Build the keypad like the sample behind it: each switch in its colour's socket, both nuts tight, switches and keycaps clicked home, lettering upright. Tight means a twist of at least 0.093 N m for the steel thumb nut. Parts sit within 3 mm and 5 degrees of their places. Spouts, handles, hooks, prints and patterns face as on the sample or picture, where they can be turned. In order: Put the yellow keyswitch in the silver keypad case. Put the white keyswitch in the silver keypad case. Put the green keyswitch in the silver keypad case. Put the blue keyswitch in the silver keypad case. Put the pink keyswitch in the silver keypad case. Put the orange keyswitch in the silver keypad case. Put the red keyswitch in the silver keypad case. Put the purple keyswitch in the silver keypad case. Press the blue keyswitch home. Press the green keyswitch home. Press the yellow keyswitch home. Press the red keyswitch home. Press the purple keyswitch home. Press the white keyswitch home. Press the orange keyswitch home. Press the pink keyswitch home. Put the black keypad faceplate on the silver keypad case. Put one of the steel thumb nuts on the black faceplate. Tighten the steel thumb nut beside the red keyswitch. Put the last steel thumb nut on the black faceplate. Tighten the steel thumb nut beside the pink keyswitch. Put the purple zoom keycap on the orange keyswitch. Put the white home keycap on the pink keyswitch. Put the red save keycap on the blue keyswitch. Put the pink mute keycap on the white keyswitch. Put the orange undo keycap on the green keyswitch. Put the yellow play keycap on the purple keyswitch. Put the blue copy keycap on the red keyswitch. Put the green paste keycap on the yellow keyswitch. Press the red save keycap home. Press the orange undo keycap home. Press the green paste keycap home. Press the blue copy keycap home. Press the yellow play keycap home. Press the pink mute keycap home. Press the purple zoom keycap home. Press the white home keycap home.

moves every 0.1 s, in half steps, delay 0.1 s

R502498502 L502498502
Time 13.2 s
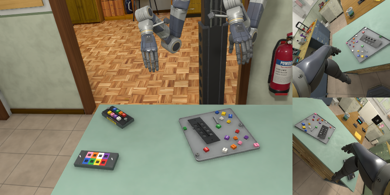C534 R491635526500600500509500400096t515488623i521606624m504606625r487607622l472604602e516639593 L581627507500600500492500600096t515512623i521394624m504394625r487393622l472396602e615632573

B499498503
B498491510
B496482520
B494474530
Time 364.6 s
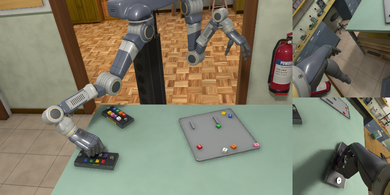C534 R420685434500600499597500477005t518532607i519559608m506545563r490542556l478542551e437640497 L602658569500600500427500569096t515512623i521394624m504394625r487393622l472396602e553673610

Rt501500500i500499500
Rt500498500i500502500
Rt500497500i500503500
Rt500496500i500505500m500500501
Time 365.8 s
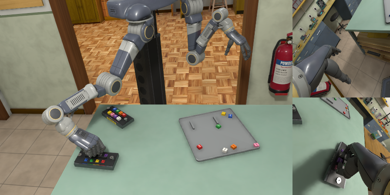C534 R420685434500600499597500477011t517529607i517565608m506544573r490540564l479539559e437640497 L602658569500600500427500569096t515512623i521394624m504394625r487393622l472396602e553673610

R502494504m500499501r500500502
R504484504m500500501r500500502
R522472502500502500500
R552458498500504500500
R584460496500504500500
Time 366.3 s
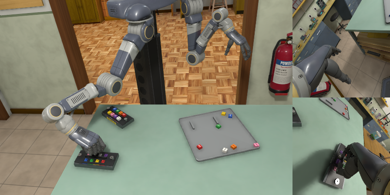C534 R424681434499600499597500476011t517529607i517565608m506544574r490540566l479539559e440643498 L602658569500600500427500569096t515512623i521394624m504394625r487393622l472396602e553673610

R612476496500506498500
R626492497500508498500
R628498495500508500500e557544516
R626498495500508500500
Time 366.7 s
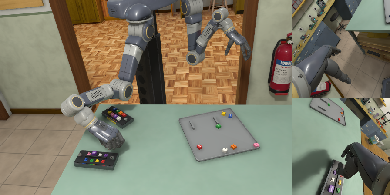C534 R449677432499600499596500471011t517529607i517565608m506544574r490540566l479539559e453654501 L602658569500600500427500568096t515512623i521394624m504394625r487393622l472396602e553673610

R626498495500506498500
R628498495500506498500
R628498495500508498500
R628498495500508498500
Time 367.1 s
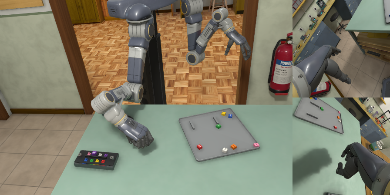C534 R478677431499600499594500466011t517529607i517565608m506544574r490540566l479539559e465660503 L602658569500600500427500569096t515512623i521394624m504394625r487393622l472396602e553673610

R626498495500508500500
R626498495500508500500
R628498495500508498500
R628498495500506498500
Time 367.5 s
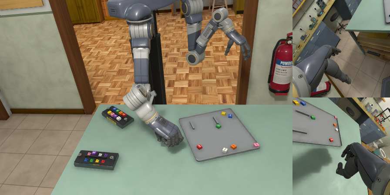C534 R506677430499600500592501460011t517529607i517565608m506544574r490540566l479539559e475661503 L602658569500600500427500569096t515512623i521394624m504394625r487393622l472396602e553673610

R626498495498506500500
R626500495498508500500
R626502497500508498500
R614514496500508498500
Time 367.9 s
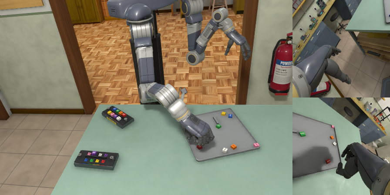C534 R535677429499600500590501455011t517529607i517565608m506544574r490540566l479539559e485659500 L602658569500600500427500569096t515512623i521394624m504394625r487393622l472396602e553673610

R594534498
R562540498498504500500
R526532500
R504518500
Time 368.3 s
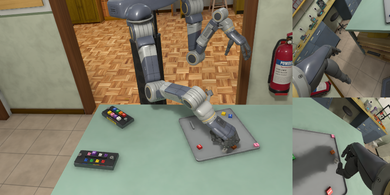C534 R553684428499600500588501452011t517529607i517565608m506544574r490540566l479539559e491658499 L602658569500600500427500569096t515512623i521394624m504394625r487393622l472396602e553673610

R498508502
hold
R498498502
hold
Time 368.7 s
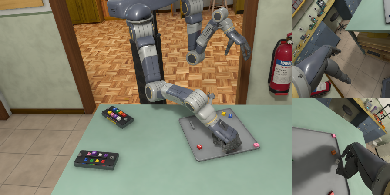C534 R553686428500600500588500452011t517529607i517565608m506544574r490540566l479539559e490658500 L602658569500600500427500569096t515512623i521394624m504394625r487393622l472396602e553673610

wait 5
R498502502
R498508502
R498518502
R500522502
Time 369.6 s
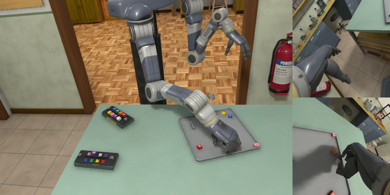C534 R553687428500600500588500452011t517529607i517565608m506544574r490540566l479539559e490658501 L602658569500600500427500569096t515512623i521394624m504394625r487393622l472396602e553673610

R500518502
R500512502
hold
hold
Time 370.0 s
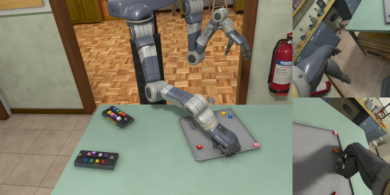C534 R553691428500600500588500452011t517529607i517565608m506544574r490540566l479539559e490659501 L602658569500600500427500569096t515512623i521394624m504394625r487393622l472396602e553673610

hold
R498498502t501505500i501494500
hold
Rt500504500
Rt500502500i501494500
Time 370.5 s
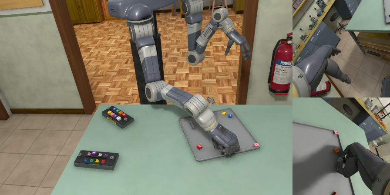C534 R553691428500600500588500452005t518532607i518560609m506544574r490540566l479539559e490659501 L602658569500600500427500569096t515512623i521394624m504394625r487393622l472396602e553673610

Rt500499498i500497498
Rt500502497i500496497m500500498r500500498l500501498
Rt501505496i501495496m500500497r500500497l501500497
Rm500500497l501501497
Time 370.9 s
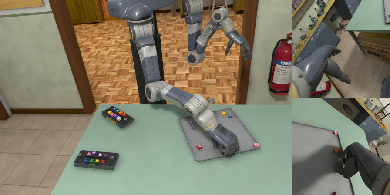C534 R553691428500600500588500452005t518532606i518559608m506544572r491540564l479539558e490659501 L602658569500600500427500569096t515512623i521394624m504394625r487393622l472396602e553673610

Rt500506498i501493497m500500497r500500497l501501498
Rm500500497r500500497l500500498
Rm500500497l500500498
Rt500506497m500500497r499500497l500500498
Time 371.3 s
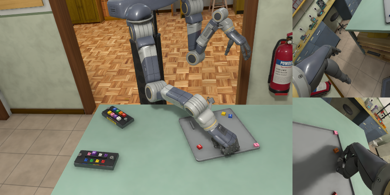C534 R553691428500600500588500452005t518532607i518559608m507544569r491540561l479540555e490659501 L602658569500600500427500569096t515512623i521394624m504394625r487393622l472396602e553673610

hold
R500494502m500500497r500501497l500501498
R500484502
R488466503500504500500m500500497r500501498l500501498
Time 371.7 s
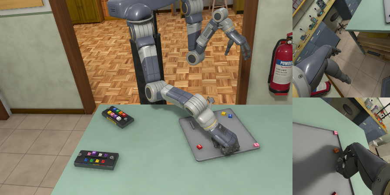C534 R553690428500600500588500452005t518532607i518559608m507544565r490541558l479541553e490659501 L602658569500600500427500569096t515512623i521394624m504394625r487393622l472396602e553673610

R466442504500508500500
R436436504500516500500e474506502
R402450507500526500500m500501499r500501499l500501499
R382472510500530500500
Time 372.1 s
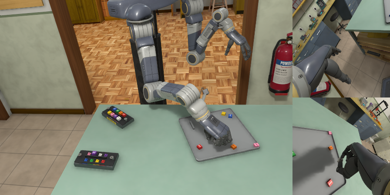C534 R539678428500600500581500441005t518532607i518559608m507544563r490541557l478542551e485661503 L602658569500600500427500569096t515512623i521394624m504394625r487393622l472396602e553673610

R376488510500532500500
R374496511502532500500
R374500509502532502500
R374500509500532502500
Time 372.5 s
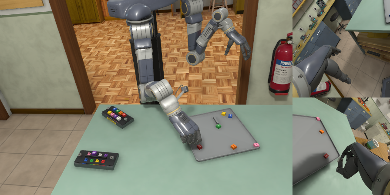C534 R512676430500600500564500423005t518532607i518559608m507545563r490542556l478542551e478666511 L602658569500600500427500569096t515512623i521394624m504394625r487393622l472396602e553673610

R374500511500532502500
R374500511500532500500
R374498511500534500500
R374498509500534502500
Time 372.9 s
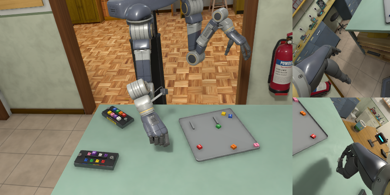C534 R484677432500600500542499409005t518532607i518559608m507545563r490542556l478542551e474668517 L602658569500600500427500569096t515512623i521394624m504394625r487393622l472396602e553673610

R376500508500532502500
R376498510500532502500
R376498510500532500500
R376498510500532500500
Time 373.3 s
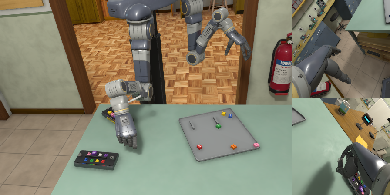C534 R456677433500600500518500402005t518532607i518559608m507545563r490542556l478542551e471668518 L602658569500600500427500569096t515512623i521394624m504394625r487393622l472396602e553673610

R376498510500532502500
R376498508500532502500e467488486
R376500510500532500500
R386506510500530502500
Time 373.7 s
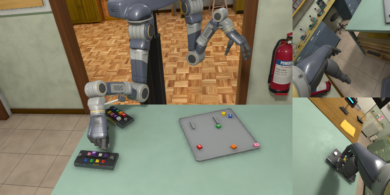C534 R428677435500600500494500400005t518532607i518559608m507545563r490542556l478542551e464665514 L602658569500600500427500569096t515512623i521394624m504394625r487393622l472396602e553673610

R408518508500524502500
R440524506500516502500
R474518504500508502500
R494510502
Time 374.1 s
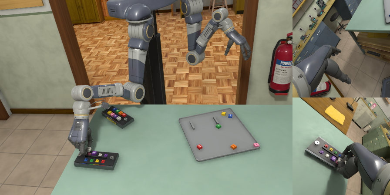C534 R414681435499600501481501402005t518532607i518559608m507545563r490542556l478542551e461664513 L602658569500600500427500569096t515512623i521394624m504394625r487393622l472396602e553673610

hold
hold
hold
hold
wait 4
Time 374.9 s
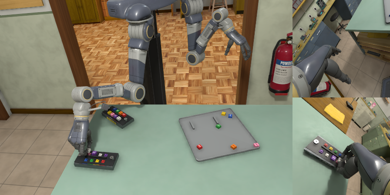C534 R414682435499600501481501402005t518532607i518559608m507545563r490542556l478542551e461664513 L602658569500600500427500569096t515512623i521394624m504394625r487393622l472396602e553673610

hold
R498500504498504498500
R498502504498508498500
R500504504500508498500
R500508502
R500512502500502500500
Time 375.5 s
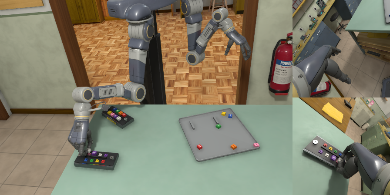C534 R414683436500600500476500403005t518532607i518559608m507545563r490542556l478542551e462665514 L602658569500600500427500569096t515512623i521394624m504394625r487393622l472396602e553673610

R500512502
R500506502
R500502502
hold
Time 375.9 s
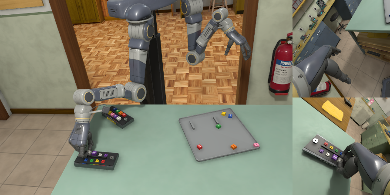C534 R413685436500600500475500403005t518532607i518559608m507545563r490542556l478542551e462665515 L602658569500600500427500569096t515512623i521394624m504394625r487393622l472396602e553673610

Rt499506496r499501500
hold
hold
Rt500503498i501496498
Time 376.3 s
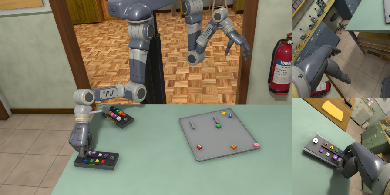C534 R414685436500600500475500403005t518532607i518559608m507545563r490543556l478542551e462665515 L602658569500600500427500569096t515512623i521394624m504394625r487393622l472396602e553673610

Rt501500500i500499500r501499500
Rt501498500i500501500
Rt500497500i499503500
Rt499495501i499505500
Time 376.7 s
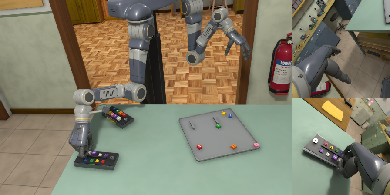C534 R413685436500600500475501403006t519532607i518560608m507545563r491542556l478542551e462665515 L602658569500600500427500569096t515512623i521394624m504394625r487393622l472396602e553673610

Rt499498500i499505500m500499502r500500501l500499501
hold
Ri500503500
hold
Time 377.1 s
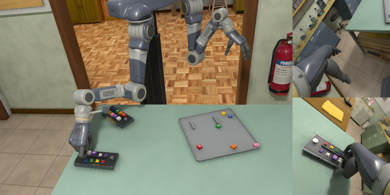C534 R413686436500600500475500403011t518529607i517566608m507544565r491542557l478541552e462665515 L602658569500600500427500569096t515512623i521394624m504394625r487393622l472396602e553673610

Ri500501500
Ri500499500
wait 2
R502490504
R508478503500498500500
R536462502500494500500m500500504r499499502l501498502
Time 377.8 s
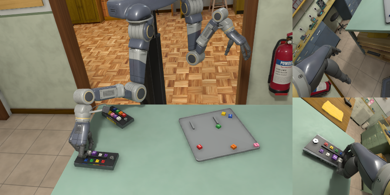C534 R414683436500600501476501403011t518529607i518565608m507544565r491542557l478541552e462665514 L602658569500600500427500569096t515512623i521394624m504394625r487393622l472396602e553673610

R568454501500488500500m500500506r500499506l501498505
R596466501500482500500m500500506l501499505
R616484500500480498500m500500505r500499504l500500503
R624494500500478498500m500500504r500499503l500500502
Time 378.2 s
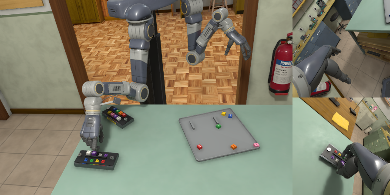C534 R434677436500600500488500401011t518529607i518565608m507544571r491540563l479540557e467667517 L602658569500600500427500568096t515512623i521394624m504394625r487393622l472396602e553673610

R624498502500476500500r499500502l500500502
R622498502500476500500r500500502
R622498502500478500500l500500502
R624498502500478498500r500500501
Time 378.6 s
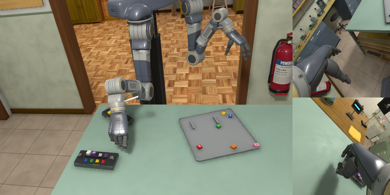C534 R462677436499600500506500400011t518529607i518565608m507544574r490540565l478539559e474670522 L602658569500600500427500569096t515512623i521394624m504394625r487393622l472396602e553673610

R624498500500478498500
R624500500500478500500
R624498500500476500500
R624498502500476498500
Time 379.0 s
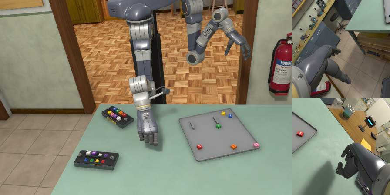C534 R490677436499600501523501403011t518529607i518565608m507544574r490540566l478539560e477670522 L602658569500600500427500569096t515512623i521394624m504394625r487393622l472396602e553673610

R622498502498478498500
R622502500498478498500e511492479
R620508500500478498500
R602524501500482500500
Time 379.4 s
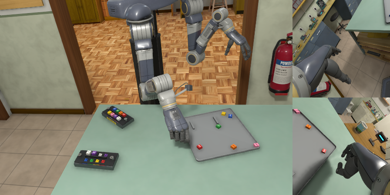C534 R518678435500600500540500408011t518529607i518565608m507544574r490540566l478539560e481669518 L602658569500600500427500569096t515512623i521394624m504394625r487393622l472396602e553673610

R576540501500486500500
R542536501498492498500
R514524503
R500512504
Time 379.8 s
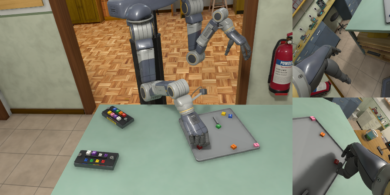C534 R529685436500600500546500411011t518529607i518565608m507544574r490540566l478539560e482669519 L602658569500600500427500569096t515512623i521394624m504394625r487393622l472396602e553673610

R498502502500500500500
hold
hold
hold
hold
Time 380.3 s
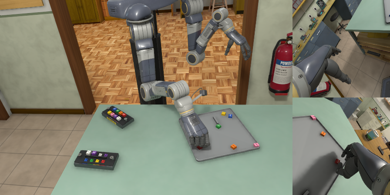C534 R529686436500600500546500411011t518529607i518565608m507544574r490540566l478539560e482669519 L602658569500600500427500569096t515512623i521394624m504394625r487393622l472396602e553673610

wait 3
R500504502
R500508502
R498518502
R498524502
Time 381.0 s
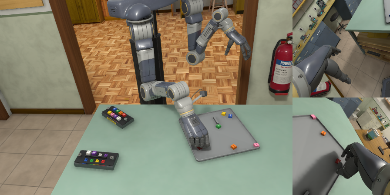C534 R529688436500600500546500411011t518529607i518565608m507544574r490540566l478539560e482669520 L602658569500600500427500569096t515512623i521394624m504394625r487393622l472396602e553673610

R498518500
R500510500
hold
hold
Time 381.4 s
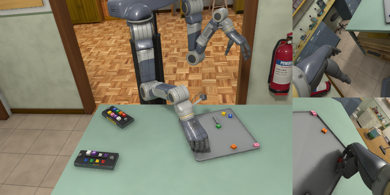C534 R529691435500600500546500411011t518529607i518565608m507544574r490540566l478539560e482670521 L602658569500600500427500569096t515512623i521394624m504394625r487393622l472396602e553673610

hold
Rt500505500i501494500
hold
hold
Rt500502500i501494500
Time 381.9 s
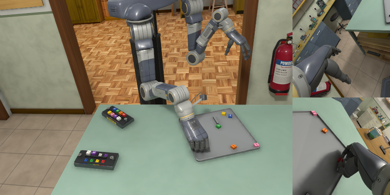C534 R529691435500600500546500411005t518533607i518560609m507544574r490540566l478539560e482670521 L602658569500600500427500569096t515512623i521394624m504394625r487393622l472396602e553673610

R498500502t500499499i500497499
Rt500501498i500495497m500500498r500500498l501500498
Rt501505496i501495495m500500497r500500497
Ri501495497m500500497l501501497
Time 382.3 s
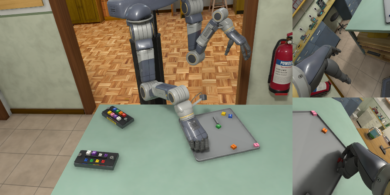C534 R529691435500600500546500411005t518532606i518559608m507544572r490540564l479539558e482670521 L602658569500600500427500569096t515512623i521394624m504394625r487393622l472396602e553673610

Rt500507497i501493497m500500497r500500497
Ri501492497m500500497r500500497l501500498
Rm500500497l500500498
Rt500506497m500500497r500500497l500500498
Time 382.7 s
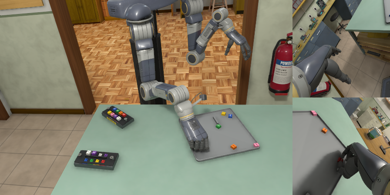C534 R529691435500600500546500411004t518532607i518560609m507544569r490540561l479540555e482670521 L602658569500600500427500569096t515512623i521394624m504394625r487393622l472396602e553673610

hold
R500494502m500500497r500501497l500501498
R500486502
R488466501500508500500m500500497r500501498l500501498
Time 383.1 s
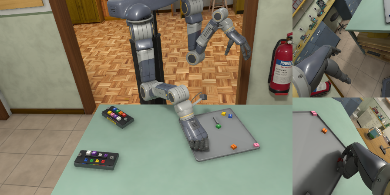C534 R529690436500600500546500411004t518532607i518559609m507544565r490541558l478541553e482669521 L602658569500600500427500569096t515512623i521394624m504394625r487393622l472396602e553673610

R470442500500518500500
R442436498500532500500
R410448496500548500500m500501499r499501499l500501499
R389468496500560500500
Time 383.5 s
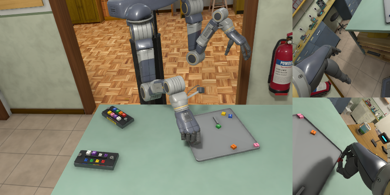C534 R516678435500600500523500403004t518532607i518559609m507544563r490541557l478542552e482669519 L602658569500600500427500569096t515512623i521394624m504394625r487393622l472396602e553673610

R383488496500564500500
R383498496500566500500r500502499
R383500496500566500500
R383500496500564502500
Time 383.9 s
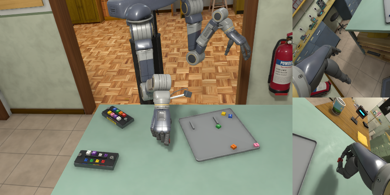C534 R490677433501600500473500404005t518532607i518559609m507545563r490543556l478542551e481670521 L602658569500600500427500569096t515512623i521394624m504394625r487393622l472396602e553673610

R383500496500564502500
R383498496500564502500
R383498496500564502500e486488469
R383498494500566500500
